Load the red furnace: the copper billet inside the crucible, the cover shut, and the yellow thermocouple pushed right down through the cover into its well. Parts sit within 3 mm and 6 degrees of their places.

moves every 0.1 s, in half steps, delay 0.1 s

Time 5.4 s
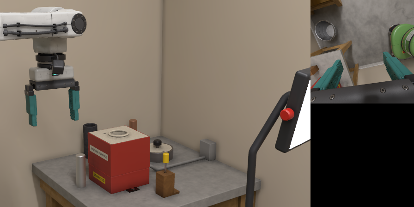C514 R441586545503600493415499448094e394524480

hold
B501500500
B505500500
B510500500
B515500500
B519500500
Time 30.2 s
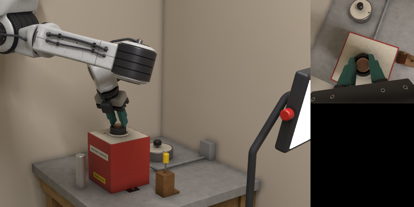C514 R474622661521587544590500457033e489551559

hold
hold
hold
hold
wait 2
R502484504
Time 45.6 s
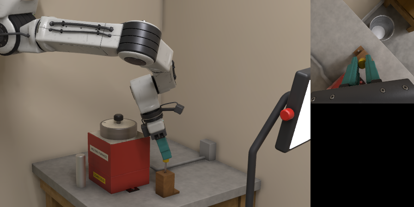C514 R513638634534594501504500400018e491537563

R500428500500492500500
R498424499500488500500
R497424501500486500500e486436489
R490424508500484500500
R481422511498482499500
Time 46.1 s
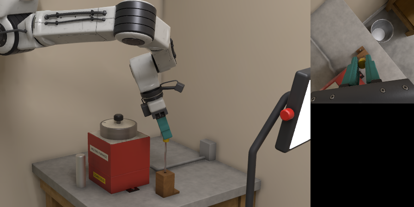C514 R513620634534594504513500401018e488522559

R467418519500478500500
R454412527500476500500
R442412532500476500500e485466490
R437416536500474500500e489482491
R432422535500474500500e496498495
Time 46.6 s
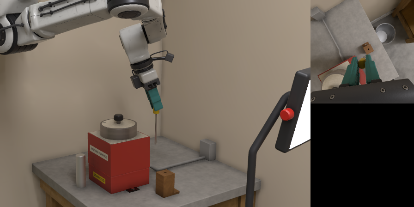C514 R502598640532594511533500406018e484510557

R429426537500474500500e499490509
R424432541500474500500e508496521
R421436545500474500500e514500533
R423448543500476500500e516494541
R426460541500480500500
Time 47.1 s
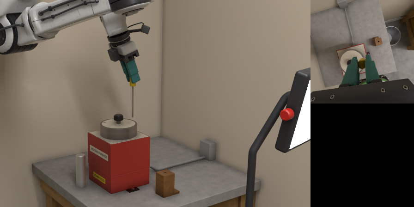C514 R484581650530594518552499415018e485509561

R431476537500482500500e519490552
R439490532500484500500e528520553
R449506527500486500500e527528551
R459522524500490500500
R468538517500494500500
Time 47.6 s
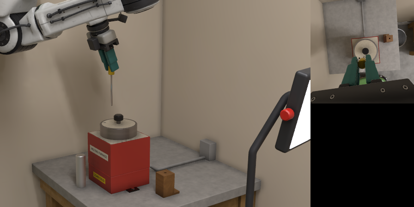C514 R466576659527594522566499425018e491510577

R475548513501494503500
R487548506
R494542501
R497524501
hold
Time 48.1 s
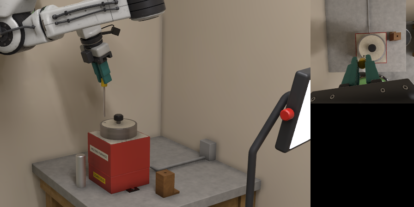C514 R462588662525594523568500427018e495516582

R500500500
hold
hold
R500508500
R500518500499500497500
R500526500
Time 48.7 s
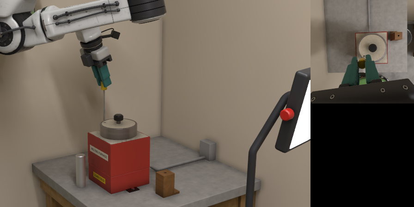C514 R462590662526594523568499427018e495517583

R500530500
R500538500
R500546500
R498544499
R498542499
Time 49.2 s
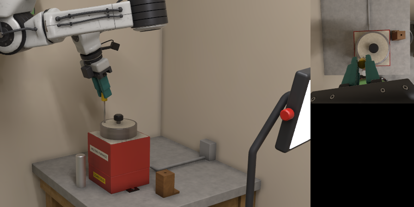C514 R462600662526594523568499427018e497524586

R500550500
R500562500
R500558500
R500548500
R500534500
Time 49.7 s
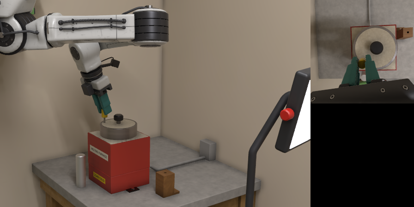C514 R462615662526594523569499427018e498535588

R498522499
R498510499
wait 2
R498504499499500502510
R498504499499500502509
hold
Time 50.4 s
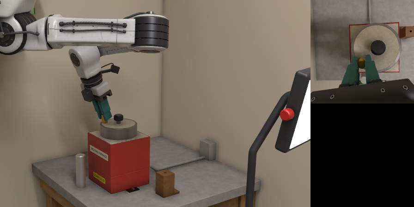C514 R462617662526594523568499427018e498537588

hold
hold
hold
R500488500
R500468500e499470497
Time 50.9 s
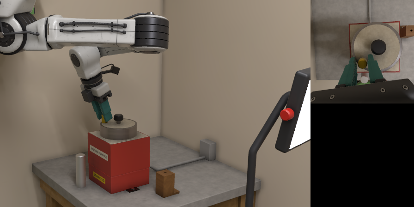C514 R462618662526594523568499427027e498538588

R500442500e498450492
R500420500e494436487
R500406500
R500402500
R500414500
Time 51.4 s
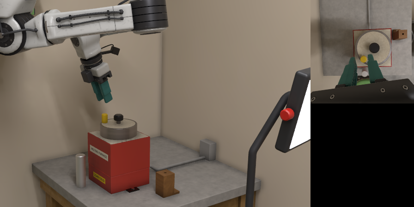C514 R462597662526594523568499427027e496521585

R501434498
R500460500
R500482500
hold
hold
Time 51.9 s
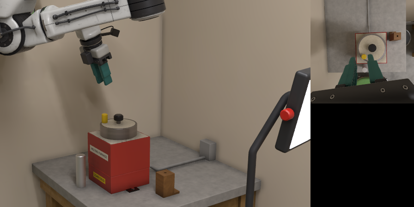C514 R462587662526594523568499427027e494515583

hold
hold
hold
R500502500
hold
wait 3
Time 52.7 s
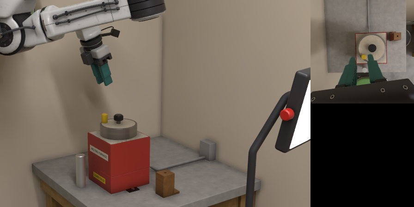C514 R462587662526594523568499427027e494515583

hold
hold
hold
hold
hold
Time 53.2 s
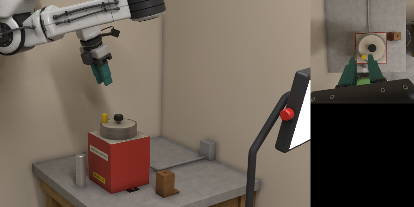C514 R462587662526594523568499427027e494515583

done
